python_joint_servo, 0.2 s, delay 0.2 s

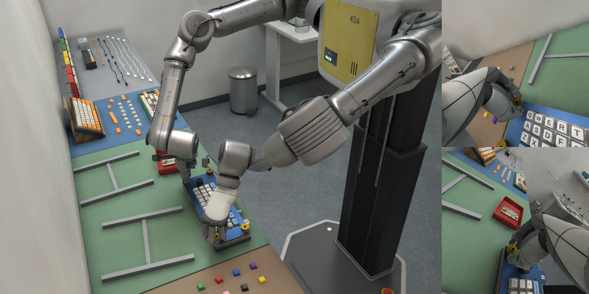R joints 87 20 -125 62 -76 79 -18, 594 -151 56, 0 0 -100, -30 -95 0, 17, tips 16 32 134, 26 66 136, 7 65 135, -11 44 69. L joints 78 34 -116 106 43 -80 152, 602 135 56, 0 0 -100, -74 -68 0, 18, tips 16 -32 134, 26 -66 135, 7 -67 135, -11 -44 70. Torso joints 850. Base. Camera 826 829 854, -29 -77 -57, -92 39 -7
right.servo_j([1.521, 0.345, -2.178, 1.078, -1.333, 1.383, -0.310])
right.gripper.move(0.017)
right.move_thumb(0.016, 0.032, 0.134)
right.move_index(0.026, 0.066, 0.136)
right.move_middle(0.007, 0.065, 0.135)
right.move_ring(-0.011, 0.044, 0.069)
left.servo_j([1.360, 0.589, -2.028, 1.855, 0.754, -1.400, 2.645])
left.gripper.move(0.018)
left.move_thumb(0.016, -0.032, 0.134)
left.move_index(0.026, -0.066, 0.135)
left.move_middle(0.007, -0.067, 0.135)
left.move_ring(-0.011, -0.044, 0.070)
torso.move(0.850)
base.move(0.000, 0.000, 0.000)

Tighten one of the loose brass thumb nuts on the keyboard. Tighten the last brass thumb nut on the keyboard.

right.servo_j([1.431, 0.358, -2.109, 0.873, -1.111, 1.507, -0.079])
right.gripper.move(0.002)
right.move_thumb(0.016, 0.042, 0.131)
right.move_index(0.025, 0.059, 0.134)
right.move_middle(0.006, 0.061, 0.133)
right.move_ring(-0.011, 0.044, 0.065)
left.servo_j([1.392, 0.689, -2.167, 1.904, 0.405, -1.105, 2.380])
left.gripper.move(0.002)
left.move_thumb(0.016, -0.043, 0.131)
left.move_index(0.024, -0.062, 0.134)
left.move_middle(0.006, -0.061, 0.133)
left.move_ring(-0.011, -0.044, 0.065)
